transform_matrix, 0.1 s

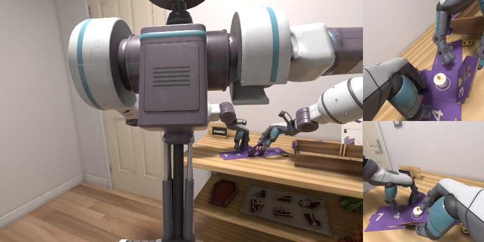R 546 -364 72, 10 58 -81, 99 -9 5, 35, tips 21 30 154, 30 85 155, 6 85 155. L 627 -268 22, 1 0 -100, -77 63 0, 44, tips 21 -25 153, 30 -90 155, 6 -90 155. Base. Camera -515 -57 473, 96 10 -24, 9 -99 -4
right matrix: 0.044 0.994 0.095 0.546 0.812 -0.091 0.577 -0.364 0.582 0.052 -0.811 0.072; gripper: 0.035; thumb: 0.021 0.030 0.154; index: 0.030 0.085 0.155; middle: 0.006 0.085 0.155
left matrix: -0.633 -0.774 0.005 0.627 -0.774 0.633 0.002 -0.268 -0.005 -0.003 -1.000 0.022; gripper: 0.044; thumb: 0.021 -0.025 0.153; index: 0.030 -0.090 0.155; middle: 0.006 -0.090 0.155
base: 0.000 0.000 0.000

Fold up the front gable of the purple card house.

right matrix: -0.006 0.999 0.032 0.552 0.794 -0.014 0.608 -0.362 0.608 0.030 -0.793 0.073; gripper: 0.034; thumb: 0.021 0.031 0.154; middle: 0.006 0.086 0.154
left matrix: -0.633 -0.774 0.000 0.627 -0.774 0.633 0.013 -0.267 -0.010 0.008 -1.000 0.013; gripper: 0.042; thumb: 0.022 -0.028 0.153; index: 0.030 -0.091 0.155
